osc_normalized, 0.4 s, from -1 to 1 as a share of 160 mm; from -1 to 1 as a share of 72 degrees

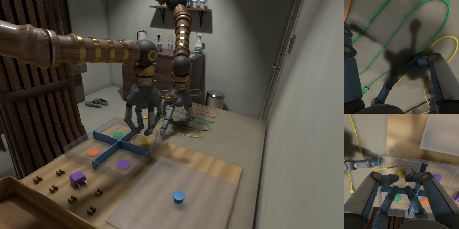R 582 -33 84, -1 1 -100, -57 -82 0, 30, tips 0 -25 179, 25 0 179, 0 24 179, -25 0 179. L 612 203 8, 0 0 -100, 100 1 0, 34, tips 0 27 162, 146 0 157, 0 -27 163, -146 0 158. Base. Camera 950 -591 483, -37 81 -45, 89 44 7

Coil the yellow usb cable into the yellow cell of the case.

[0.005, 0.049, -0.064, 0.000, 0.001, 0.021, 0.70, 0.000, 0.000, 0.000, 0.000, 0.000, 0.000, 0.000, 0.000, 0.000, 0.000, 0.000, 0.000, 0.001, -0.003, 0.000, 0.000, 0.000, 0.000, 0.65, 0.000, 0.000, 0.000, 0.000, 0.000, 0.000, 0.000, 0.000, 0.000, 0.000, 0.000, 0.000, 0.000, 0.000, 0.000]
